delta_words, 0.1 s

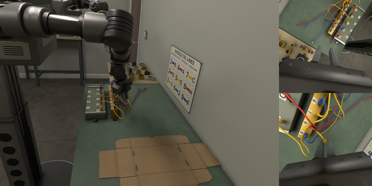R -37 478 889, 20 94 28, 55 -35 76, 11. L -191 310 1285, 21 91 -35, -86 0 -52, 25. Base. Camera 1496, 4 44 90, 100 -9 0

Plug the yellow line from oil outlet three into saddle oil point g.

R left 62 up 16 away 21 tipaway 9 cw 6 tipleft 14 close 10 L right 0 B500500500
